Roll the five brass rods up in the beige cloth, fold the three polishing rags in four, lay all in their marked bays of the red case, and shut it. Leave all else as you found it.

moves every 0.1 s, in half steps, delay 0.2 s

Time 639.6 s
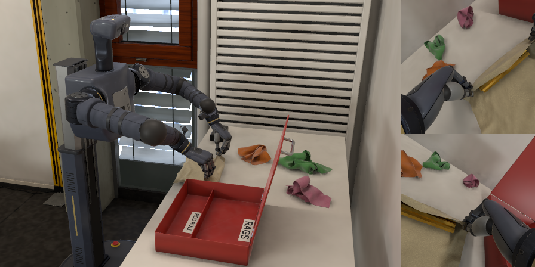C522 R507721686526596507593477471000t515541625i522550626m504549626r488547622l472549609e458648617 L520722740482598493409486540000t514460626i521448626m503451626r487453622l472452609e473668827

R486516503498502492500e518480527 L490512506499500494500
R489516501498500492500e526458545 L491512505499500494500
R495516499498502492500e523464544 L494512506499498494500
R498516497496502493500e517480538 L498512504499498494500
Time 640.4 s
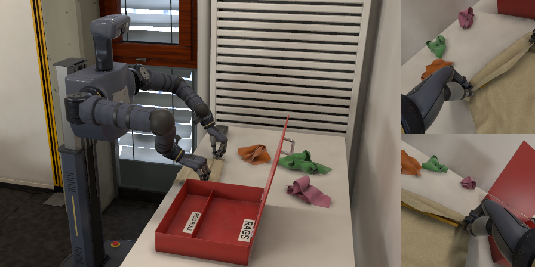C522 R504727687538592503588465470000t515540625i522550626m504549626r488547622l472549609e465643630 L517727741489599490408494539000t514460626i521448626m503451626r487453622l472452609e469668830

Re502502508
hold
L499502503502500499500
hold
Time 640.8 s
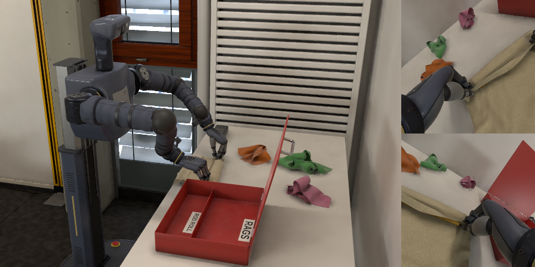C522 R504729687539592501587463469000t515540625i521551626m504549626r488547622l472549609e466644633 L518729741491599490408496539000t514460626i521448626m503451626r487453622l472452609e469669830

hold
hold
R496502498 L498500504500500500500t502482494l500499500
R492502498t501507497i500499499m500502499r499506501l499506501 L494500506t502490497i500504499m501499499r500494500l498494501
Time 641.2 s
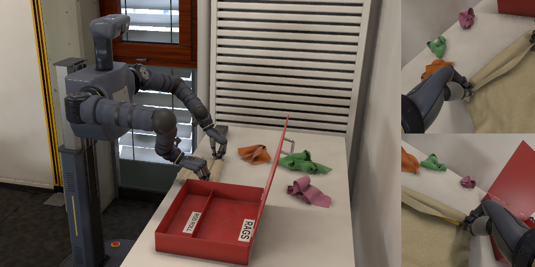C522 R504729687539592501588463469000t515540625i521551626m504549626r488547622l472549609e466644633 L517729741492599490408496539000t514460626i521448626m503451626r487453622l472452609e469669830

R486502499t501492499i501512501m500514500r500513501l498514501 L490502506t501507499i500490501m501488499r499484501l498485501
R482500501t500482500i500515500m500520500r499523500l500522501 L485502506t501518498i499486499m501483499r499474502l499479500
R481500504t500479500i500519500m501517500r500517500l501519500 L483500507t500521498i499480498m501479500r500483500l501479499
R482498505t500485500i500514499m500512500r501509499 L482498505t500516499i500484498m500486500r501492498l502488499
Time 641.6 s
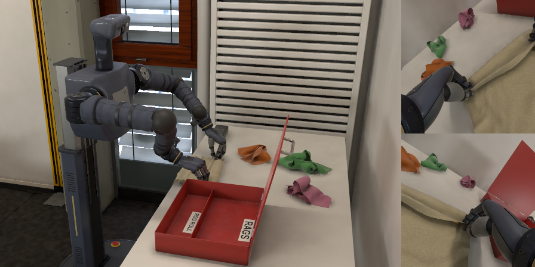C522 R502729687539592501588463469002t515539624i521556626m504556626r487556623l471558610e466644633 L516729742492599490408496539001t515461625i522445627m504445625r487443623l471442610e468668831

R482498505t500494499i500507499m500506499r501506499l501506499 L483498503t500506500i500491499m500493500r501496498l502494499
R484498504 L483500503l501498500
R489498504 L488498502
R492498502 L492498502
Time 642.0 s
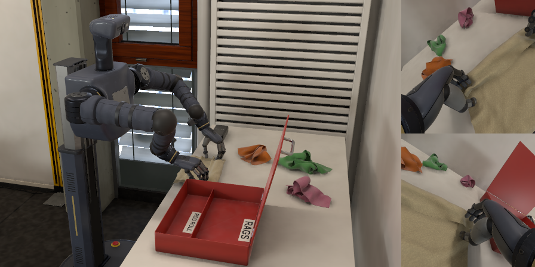C522 R498729688539592501588463469036t515521624i521572625m504572625r488570622l472574610e466644634 L512729743492599490408496539037t515479624i521427625m504428625r487429621l473426609e466666832

R494500501 L496500500
hold
R500500500
hold
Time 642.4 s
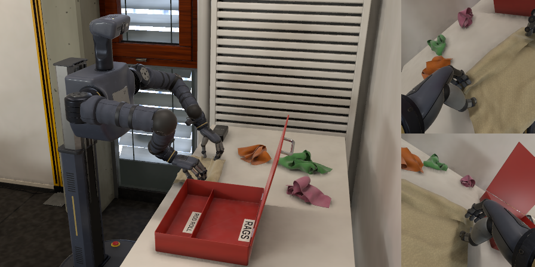C522 R496729689539592501588463469036t515521624i521572625m504572625r488573621l472575609e466645634 L511729743492599490408496539036t515479625i521427625m504428625r487427622l473425609e466665833

R500498500t500496500i500505500m500505500r500505500l500505500 L498498501t500504500i500497500m500496500r500496500l500497500
R495488503t500487500i500513500m500513500r500513500l500513500 L493488504495500496500t500512500i500488500m500488500r500488500l500489500
R489478504499500503500t500479500i500521500m500521500r500517501l501516499 L487480510491500489500t500520500i500480500m500481500r500480500l500484499
R480474509499500505500r500517500l501512498 L479476519487502485500t500518500i500482500m500482500r500483500l500485498
R470476512499498505500t500489500i500510500l501507498 L467480523483502482500r500489500
R463486519l500505498 L457488525482502480500l500495498
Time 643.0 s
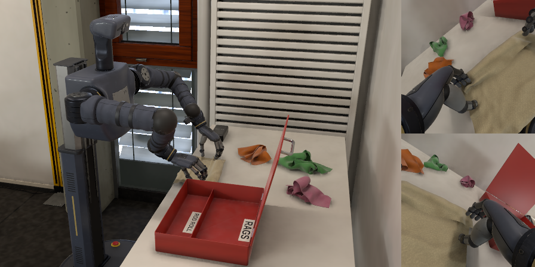C522 R495727689538593501588464469059t515510624i521584625m504584625r488584622l472587610e466643634 L509726744496599487408501539057t515489625i521417626m504417626r487416622l472414610e464662836

R457496522 L450496526483502482500
R454500524500498500500e503532514 L448502523484502484500
R454502524500496500500e499548505 L448504518487504485500
R455510521499498498500e497560506 L450508510489510485500
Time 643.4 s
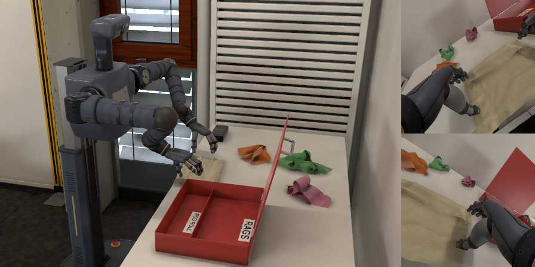C522 R487723693536593500589466470080t515499624i521594625m504594625r488595622l473594607e467643637 L501723749509596474410519539080t515500625i521406625m504406626r487405622l472406607e457646842

R455516519500498496500e500550523 L455514505492516486500
R463516516500498496500e504528535 L464516502496514489500
R475514512e504512532 L475514501497510490500
R487508505499500498500e501510518 L488508500
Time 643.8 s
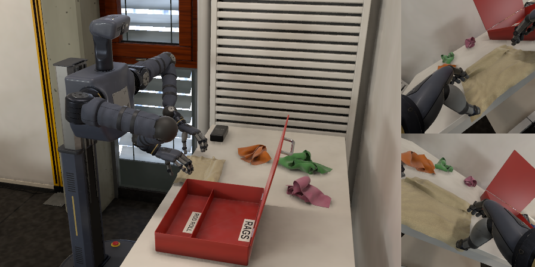C522 R477725698537593501589465472080t515499624i521594625m504594625r488595621l473594607e467654640 L490725752518592465416532543080t515501625i521406625m504406626r487405622l472406607e456640842

Re501502506 L497502499
hold
hold
R501504497t500497500i500504500m500504500r500504500l499504498 L501504497t500505500i500495500m500495500r500495500l500495498
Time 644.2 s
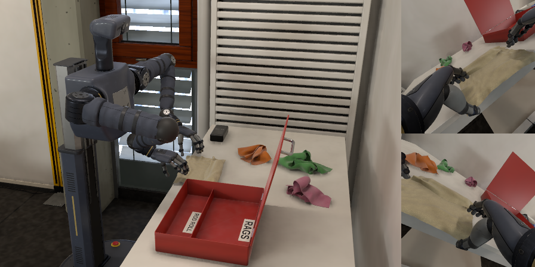C522 R474727700539592501589463472080t515499624i521594625m504594625r488595621l473594607e467656644 L487727752520591463419537546080t515501625i521406625m504406626r487405622l472406607e456641842

R501510495t500494500i500506500m500506500r500506500l499506497 L501510495t500506500i500494500m500494500r500494500l500494497
R502516492e501496506 L501516490i500495500
R503520489e503490514 L503520489
R504522491e505490509 L504524491
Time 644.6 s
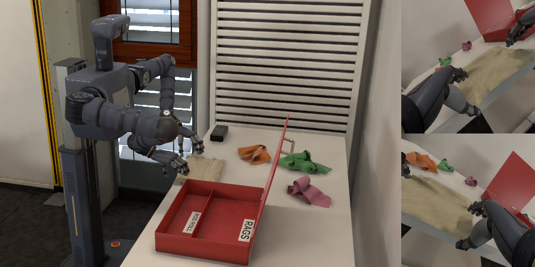C522 R474728699539592501589463472086t515496624i521598625m504597625r488598622l473595607e467656644 L487728751520591463419537546088t515505625i521402625m504402626r487401622l473403606e456643842

R507522492e502496508 L507524492
R509520492e503494505 L509520492
R512514493e501494506 L513514495
R518506495e501490495 L519506494
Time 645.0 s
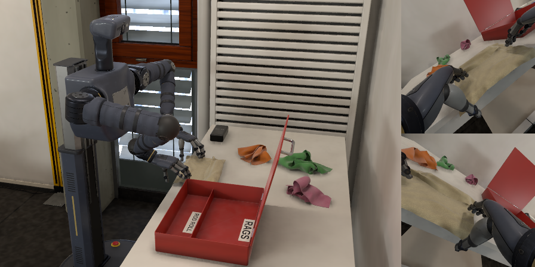C522 R475733697539592501589463472092t515493624i521600625m504600625r488600622l473597606e468655646 L488733749520591463419537546092t515507625i521400625m504400626r487399622l473402606e455650842

R522498494e500488488 L523498492
R520490495e500486484 L517490493
R511486496e499490482 L510484497l499498499
R505480497e498492480 L506478499
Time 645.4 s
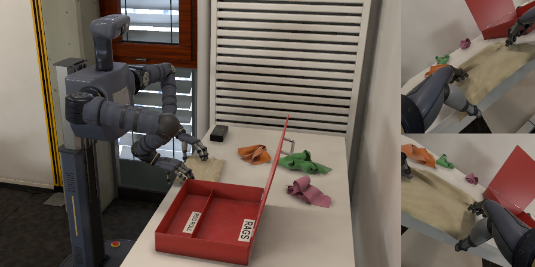C522 R479734696539592501589463472092t515493624i521600625m504600625r488600622l473597606e468653646 L492735747520591463419537546092t515507625i521400625m504400626r487399622l473402605e455654841

R504474500e497492483 L503474498
R506474499e497490483 L506474499
R508476498e496492481 L508476498
R508482498e496496481 L508482498
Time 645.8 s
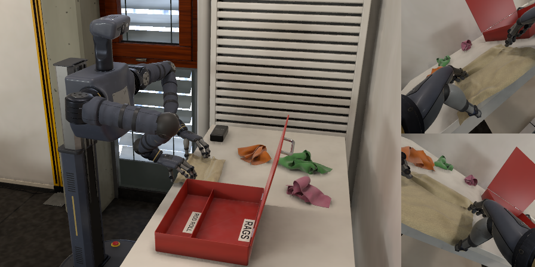C522 R481730695539592500589463472092t515493624i521600625m504600625r488600622l473597606e468651642 L494731747520591463419537546092t515507625i521400625m504400626r487399622l472402606e456650842

R506488499e498496485 L506486499
R503494498e498500492
hold
hold
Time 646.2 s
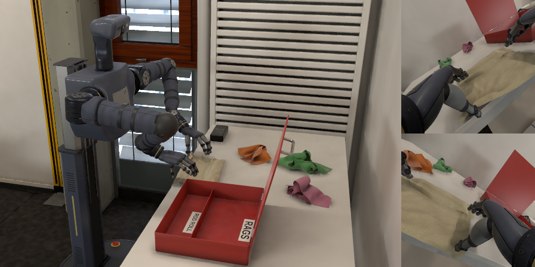C522 R482726695538592501589463472092t515493624i521600625m504600625r488600622l473597606e467649638 L496726747520591463419537546092t515507625i521400625m504400626r487399622l472402605e456647842

R500500500
Rt500497499i500504499m500504500r500504500l499506497 Lt500497500i500504500m500504500r500503500l500504502
R495500503 L495502503i500505500r500504500l500505502
R489500504499500498500m500504500e503502514 L490504506t500497500m500504500r500504500
R482502508498500497500e506504527 L481508511t500497500i500504500m500505500r500504500l500503501
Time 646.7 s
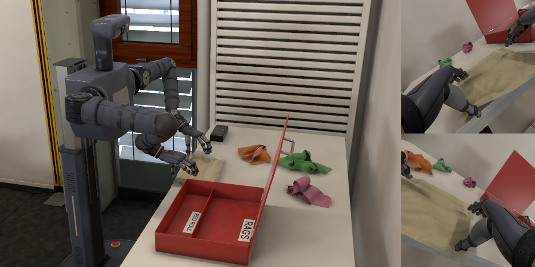C522 R483726695539592501589463472093t515493624i521601625m504601625r488601622l472598606e467650638 L496726747520591463419537546090t515506625i521401626m504400626r487400622l472402606e456647842

R478502510499500494500r500501500l500502499e506508531 L476510514t500497500i500505500r500504500l500507502
R475504509499500494500e504514535 L476510514t500497500m500505500r500504500l500510502
R477504508499502494500 L476510514t500497500i500504500m500505500r500504500
R482502508 L479508512i500505500m500505500r500504500l500505500
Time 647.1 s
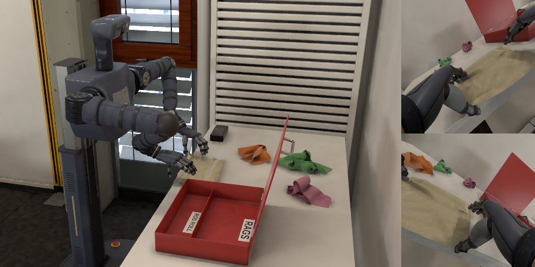C522 R479726696541591500588460473096t515490623i521604624m504604625r488604622l472602604e468651643 L492728749520591463419537546080t515501625i521407626m504407626r487405622l472408608e456646842

R487500505498500497500 L486506508t500497500m500505500r500504500l500504500
R492500502 L493504504i500505500m500505500r500505500l500504500
Li500505500m500505500r500505500l500505500
Lt500498500i500505500m500505500r500505500l500504500
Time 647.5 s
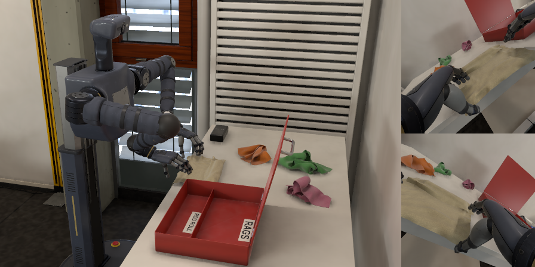C522 R475726698544590499586457472096t515490623i521604624m504604625r487605622l472603603e468654648 L488729751520591463419537546071t515498625i521413625m504412626r487410622l472418609e456644842

Li500505500m500505500r500505500l500504500
L500498500t500498500i500505500m500505500r500505500l500504500
Lt500497500i500505500m500505500r500505500l500504500
Li500505500m500505500r500505500l500505500
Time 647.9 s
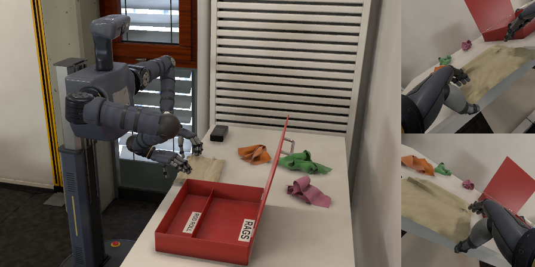C522 R475726698545589498586457473096t515490623i521604624m504604625r487605622l472603603e468654648 L487730752520591463419537546062t515496625i521419625m504418626r487416622l472423609e456644842

Li500505500m500506500r500505500l500505500
Lt500497500i500505500m500505500r500505500l500505500
Li500505500m500506500r500505500l500505500
Lt500496500i500505500m500506500r500505500l500505500
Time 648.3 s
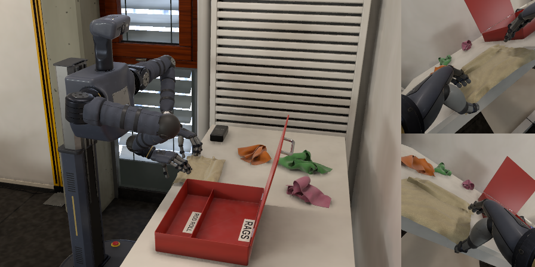C522 R475726698545589498586457473096t515490623i521604624m504604625r487605622l472603603e468654648 L487729752520591463419537546053t515493625i521425625m504425626r487422622l472429609e456644842

Lt500496500i500505500m500506500r500506500l500506500
Lt500496500i500505500m500506500r500506500l500506500
Lt500494500i500505500m500506500r500506500l500506500
Lt500493500i500506500m500506500r500506500l501506500
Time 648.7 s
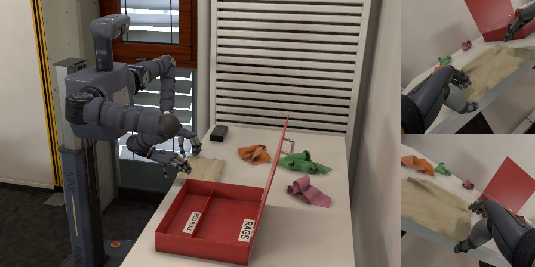C522 R475726698545589498586457473096t515490623i521604624m504604625r487605622l472603603e468654648 L487729752520591463419537546043t515489625i521431626m504432626r487429622l472435609e456644842

Lt500492500i500506500m500506500r500506500l501506500
Lt500492500i500506500m500506500r500506500l500506500
Lt500492500i500506500m500506500r500506500
Lt500492500i500506500m500506500r500506500
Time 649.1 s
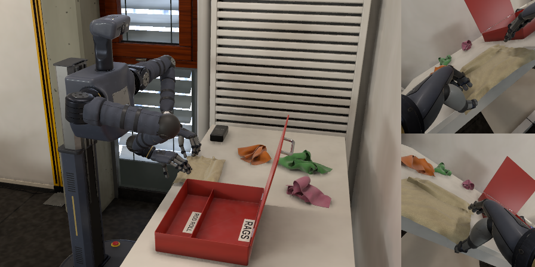C522 R475726698545589498586457473096t515490623i521604624m504604625r487605622l472603603e468654648 L487729752520591463419537546029t515482625i521438626m504439626r487436622l473443610e456644842

Lt500492500i500506500m500506500r500506500
Lt500492499i500506499m500505499r500506500
Lt500492499i500505499r500506500
Lt499493500i500503500
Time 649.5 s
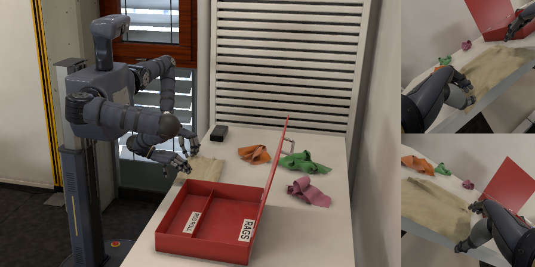C522 R475726698545589498586457473096t515490623i521604624m504604625r487605622l472603603e468654648 L487729752520591463419537546012t515473625i521445626m504447626r487443622l472447609e456644842

Lt499494500
Lt500495500
Lt500494500
Lt500494500
